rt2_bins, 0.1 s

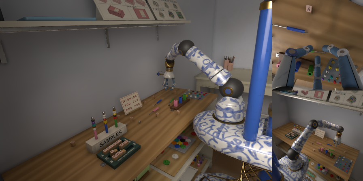R 574 -231 94, 7 5 -100, -21 -98 -6, 31, tips 0 -24 147, 20 11 146, -21 12 147. Base. Camera -116 929 546, 64 -70 -32, -76 -65 -9

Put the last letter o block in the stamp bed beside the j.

0 132 108 125 128 128 126 199 128 128 128 128 128 128 128 128 128 128 128 128
